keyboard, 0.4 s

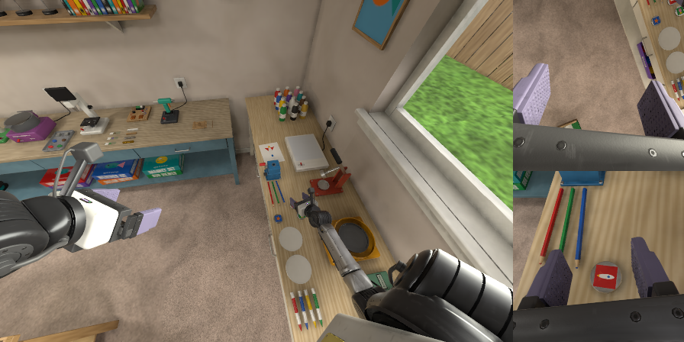R 219 823 393, -34 50 79, 92 1 39, 64. L -251 322 134, 15 84 53, 93 7 -37, 94. Base. Camera 912, 0 82 57, 100 0 0

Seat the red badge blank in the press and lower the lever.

R> f19 i1 e3
